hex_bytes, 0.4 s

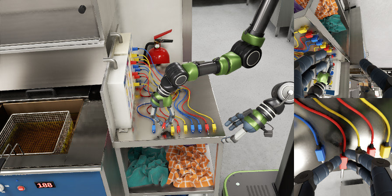R 0 840 929, 3 99 -16, 100 -4 -3, 6, tips 0 -11 144, 12 12 146, -12 13 147. L 227 737 741, -62 73 30, -44 0 -90, 60, tips 0 39 145, 12 -38 147, -12 -38 147. Base. Camera 878, -5 60 80, 100 9 0

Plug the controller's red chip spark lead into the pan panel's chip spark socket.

9167DD3C985378ACFBFFF8008447CD8007BD7DA8007C37DA800800800800800800854800800800800800800800800800800800800
